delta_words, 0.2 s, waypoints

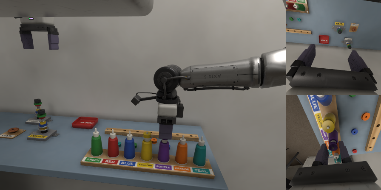R 78 262 503, 0 100 0, 13 0 99, 33. L -365 10 653, 0 100 0, -98 0 20, 94. Base. Camera 378, 1 27 96, 100 -2 0

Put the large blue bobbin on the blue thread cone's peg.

R right 4 up 20 away 12 tipaway 0 L right 0 B500500500
